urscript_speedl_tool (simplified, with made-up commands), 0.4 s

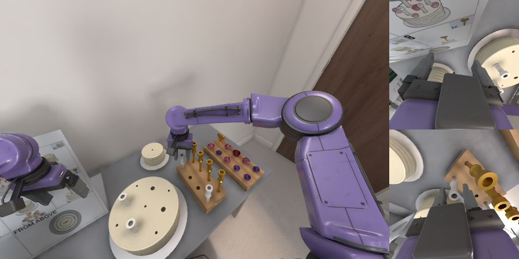R -55 455 367, 0 100 0, 100 0 -6, 42. L -405 421 184, 0 100 0, 98 0 21, 94. Base. Camera 593, 0 63 77, 100 0 0

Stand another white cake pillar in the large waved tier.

right: speedl(in_tool([-0.001, 0.000, 0.003, 0.00, 0.00, 0.00]), a=5)
right: rq_move(250)
left: speedl(in_tool([0.000, 0.000, 0.000, 0.00, 0.00, 0.00]), a=5)
left: rq_move(0)
set_base([0.000, 0.000, 0.000])
